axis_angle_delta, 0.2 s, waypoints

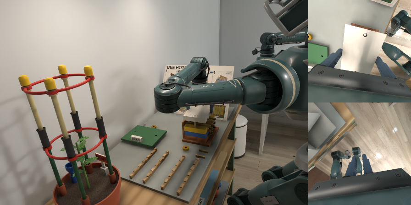R 329 -228 194, 0 1 -100, 3 -100 -1, 18. L 341 240 152, 1 1 -100, -87 -49 -1, 100. Base. Camera -340 852 566, 81 -45 -37, -52 -85 -11

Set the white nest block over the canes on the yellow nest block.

right position: 0.0 0.0 0.0
left position: 0.0 0.0 -0.3; gripper: 9.0
base: 0.0 0.0 0.0
